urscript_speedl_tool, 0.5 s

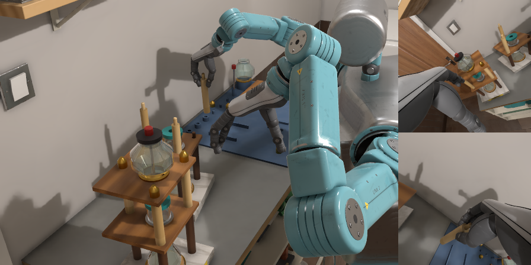R -17 607 1372, 0 100 0, -81 0 59, 12, tips 15 34 124, 24 61 125, 6 61 125. L 69 477 776, 0 100 0, 99 0 -16, 96, tips 15 12 123, 21 -106 124, 4 -106 125. Base. Camera 878, -3 50 87, 100 6 0

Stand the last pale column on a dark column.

speedl(in_tool([0.208, -0.093, -0.061, 0.00, 0.00, -0.14]), a=5) # right
rq_move(253) # right
set_thumb([0.000, 0.000, 0.000]) # right
set_index([0.000, 0.000, 0.000]) # right
set_middle([0.000, 0.000, 0.000]) # right
speedl(in_tool([0.000, 0.000, 0.000, 0.00, 0.00, 0.00]), a=5) # left
rq_move(0) # left
set_thumb([0.000, 0.000, 0.000]) # left
set_index([0.000, 0.000, 0.000]) # left
set_middle([0.000, 0.000, 0.000]) # left
set_base([0.000, 0.000, 0.000])
